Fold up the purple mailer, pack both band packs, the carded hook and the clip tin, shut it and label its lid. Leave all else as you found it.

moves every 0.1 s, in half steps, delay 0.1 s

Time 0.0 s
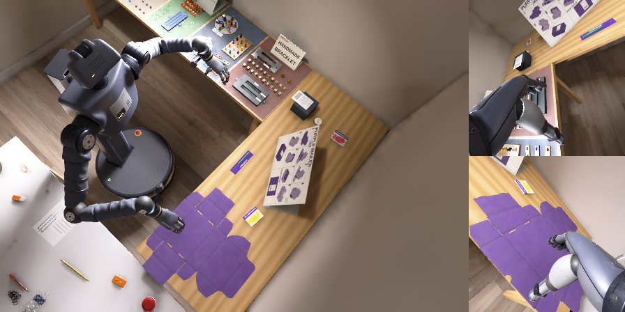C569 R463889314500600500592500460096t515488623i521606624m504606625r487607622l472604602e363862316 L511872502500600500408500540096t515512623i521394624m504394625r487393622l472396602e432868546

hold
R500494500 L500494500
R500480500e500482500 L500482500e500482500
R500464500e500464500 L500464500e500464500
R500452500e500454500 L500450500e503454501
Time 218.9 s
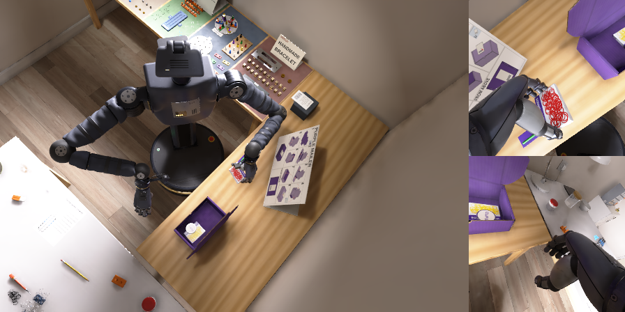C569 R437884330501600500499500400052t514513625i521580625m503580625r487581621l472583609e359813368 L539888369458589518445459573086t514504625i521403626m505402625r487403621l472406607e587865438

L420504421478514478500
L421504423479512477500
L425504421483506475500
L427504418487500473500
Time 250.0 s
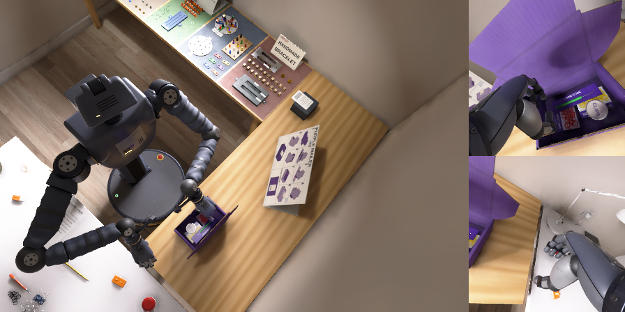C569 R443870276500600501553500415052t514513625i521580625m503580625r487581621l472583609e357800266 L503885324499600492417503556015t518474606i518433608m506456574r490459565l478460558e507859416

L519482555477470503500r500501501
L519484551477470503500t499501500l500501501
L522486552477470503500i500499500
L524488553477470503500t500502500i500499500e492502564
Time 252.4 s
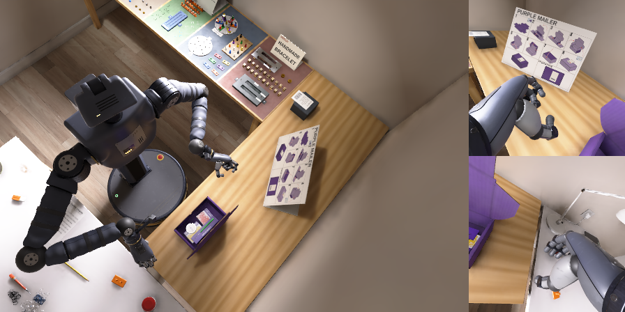C569 R443870276500600501553500415052t514513625i521580625m503580625r487581621l472583609e357800266 L530880368531567432409500458030t517483611i516420615m506457581r490461569l479462560e490857470

Lt498527512i504474509m498452544r496456554l497476546
Lt499522504i505484502m499442528r498440541l492440539
Lt499511500i503494499r499449516l492438517
Lt499505499m500480501r501470500l497461498
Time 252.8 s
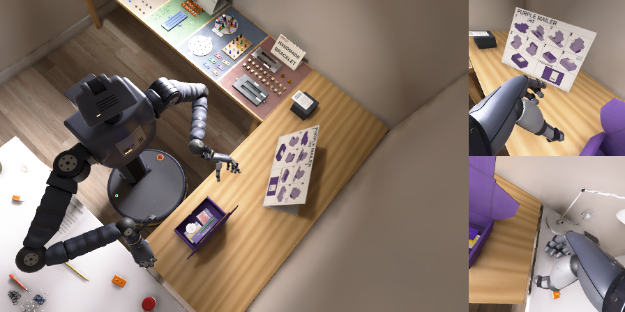C569 R443870276500600501553500415052t514513625i521580625m503580625r487581621l472583609e357800266 L530880368531567433409500458096t516510623i521395624m504400625r487407624l472412609e490857470

Lr500486498l500485494
Ll500494497
hold
Ll500498499
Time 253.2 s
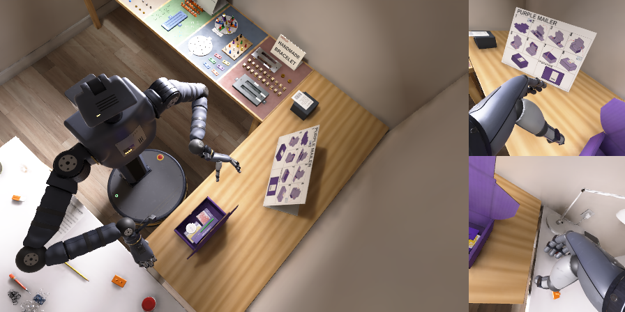C569 R443870276500600501553500415052t514513625i521580625m503580625r487581621l472583609e357800266 L530880368531567433409500458096t515512623i521394624m504394626r487393622l472396602e490857470

hold
R508482503500496500500 L496496502498504501500t500493502i500507502m500505500r500505500l500503502
R526442507502490499500 L490488503494514501500
R548416512503486496500 L488482499489520501500t500492501i500507501r500505500l500504502
R570418519503484496500 L496480491487524500500t500493501m500499500r500506500l500504502
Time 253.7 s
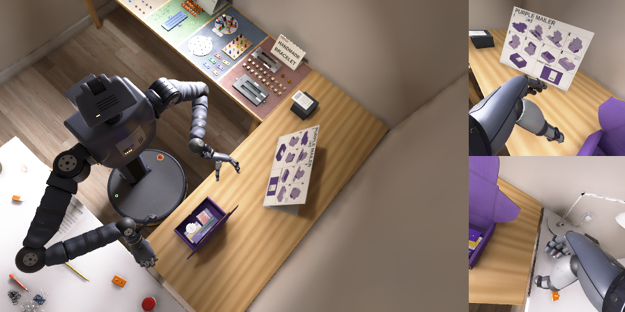C569 R447863276501600501556500417052t514513625i521580625m503580625r487581621l472583609e359796266 L528878368526565429407498464092t515507625i521400626m504398626r487398622l472398604e492853474

R585434522503484496500e570466487 L502484481487524502500t500499500i500501500m500502500r500502500l500501501
R594446522504484496500 L510488475487524502500t500497500i500504500m500504500r500505500l500505502
R598454522504484496500 L513490473487524502500m500511500r500505500l501506503
R602460525503482496500 L513490473487524500500m500504500e530472507
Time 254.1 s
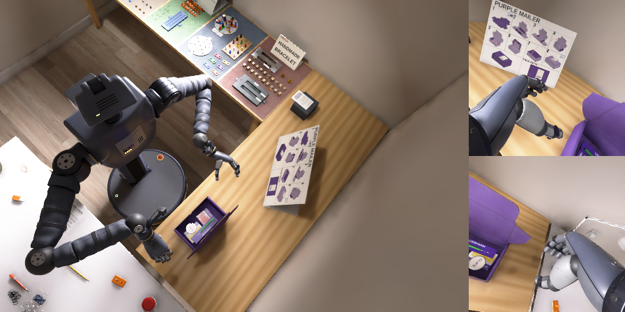C569 R465849281504600504566501425052t514513625i521580625m503580625r487581621l472583609e376790264 L528875364512558419402495481084t515502625i521405626m504401626r487403622l472404607e497846478

R603464527503482496500i500501500m501501500 L516490474487524500500t500497500i500504500m500504500r500505500l500503501
R605470526503484496500e588482510 L518494473489524501500t500497500m500505500r500505500
R606476525503484496500 L518494473489522501500t500496500i500504500m500505500r500505500l500505501
R606482523503484496500 L517494471487522500500i500504500m500505500r500505500l500503501
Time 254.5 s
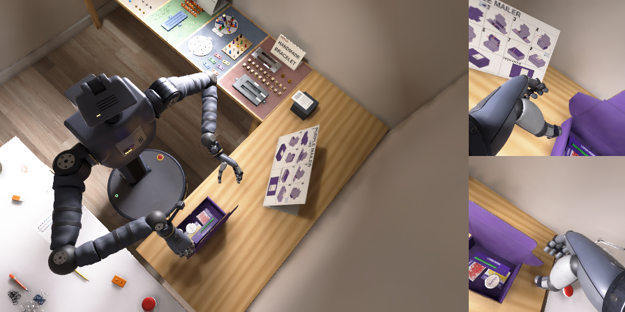C569 R487842287505600507575501434053t514513625i521581625m504581625r487581621l472583609e395787266 L531873357497551414400493499074t515498625i521410626m504409626r487409622l473409608e503842478

R606486523504484496500t501499499r500501500l500501500 L517494471487524500500t500492500m500505500r500505500l500505501
R607492522504484494500 L517496471489524501500t500497500i500504500m500505500r500505500l500503500
R607500522502486495500e584504534 L518496473489524501500t500492500i500504500m500505500r500505500l500504500
R608510519503488496500 L520496472487524502500t500498500i500504500m500505500r500505500l500503500
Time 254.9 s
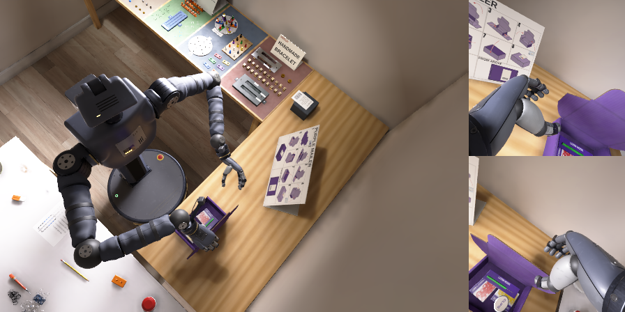C569 R510839292506599510583501444054t515513624i521581625m504581625r487582621l472584609e414788272 L534872351482543411402493517063t515492625i521414626m504414626r488415622l473415609e507839475

R595524515503490496500 L518496473487524502500t500492500i500504500m500505500r500505500l500504500
R569546508 L519496470487522500500t500497500i500504500m500505500r500504500l500504500
R540552500 L518496469488522499500t500492500i500504500m500505500r500505500l500504500
R516548496 L516496470489524501500t500497500i500505500m500505500r500504500l500504500
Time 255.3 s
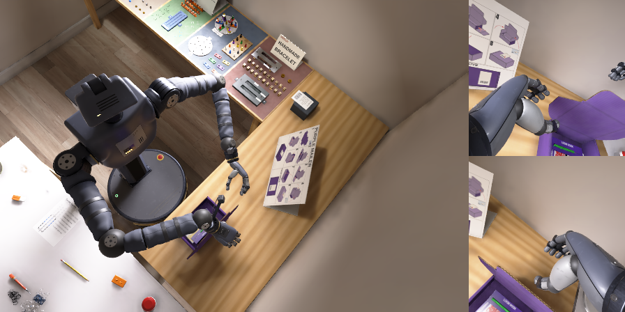C569 R529846295507599512586501449054t515512624i521581625m504581625r487582621l472584609e427794279 L538871345466534412406495534051t515486625i521419626m504420626r488421622l473420609e513837470

R503532496 L517496471489524501500t500497500i500505500m500506500r500505500l500504500
R497516499 L520496472489524501500t500496500i501505500m500505500r500504500l500504500
L511498468489520501500t500495500i501506500m500504500r500504500l500503500
L495502458493514499500t500498500i500502500m500501500r500502500
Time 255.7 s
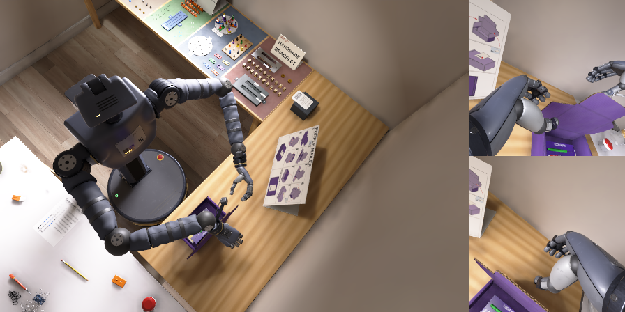C569 R530851295507599512586500448054t515512624i521581625m504581625r487582621l472584609e427796280 L541870339451526417414498551040t515481625i521425626m504427626r488427622l472425609e521834461

L474506448496506500500t500493498i500505499m500503499
L465506444t500498500i500501500m500501500
L460508442500500500500t500499500i500501500
L457508441
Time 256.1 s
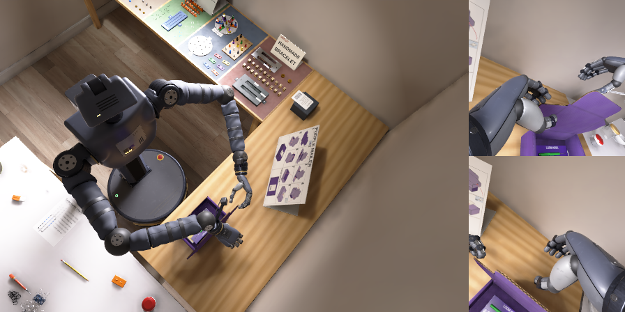C569 R530851295507599512586500448054t515512624i521581625m504581625r487582621l472584609e427796279 L536871328447524419416500555032t515476624i521429625m504429625r488428622l472426609e521839452

L465506453
L481504476
hold
hold
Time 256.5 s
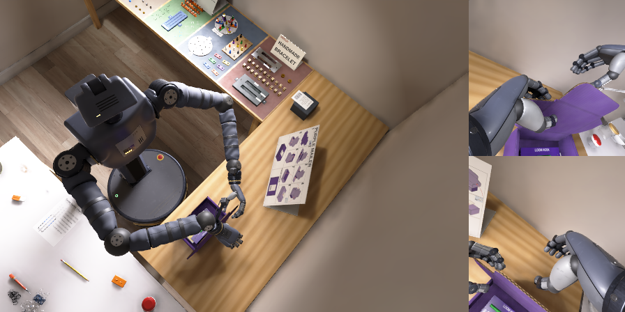C569 R530852295507599512586500448054t515512624i521581625m504581625r487582621l472584609e427796279 L530872319447524419416500555033t515477625i521429625m504429626r488428622l472426609e520843447

hold
L500500500
L497500495t500499500i500502500m500501500r500502500l500502500
L491502487
